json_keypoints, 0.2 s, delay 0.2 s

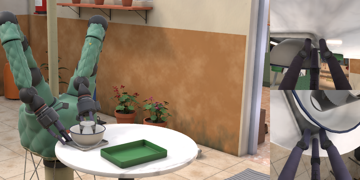R 484 -293 25, 51 40 -76, 77 20 61, 21. L 479 -152 25, 59 -24 -77, -15 90 -40, 20. Camera 1926 -1319 645, -69 69 -22, 70 71 1
{"right": {"points": [423.4, -340.7, 116.7, 468.7, -297.0, 12.5, 500.0, -289.0, 37.4]}, "left": {"points": [407.5, -123.5, 116.8, 475.8, -134.4, 16.7, 481.9, -170.4, 32.7]}}

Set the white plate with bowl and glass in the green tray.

{"right": {"points": [426.6, -335.7, 109.0, 479.8, -289.9, 11.1, 495.1, -286.0, 23.3]}, "left": {"points": [410.8, -127.4, 108.9, 481.3, -147.0, 13.2, 484.5, -165.8, 21.6]}}
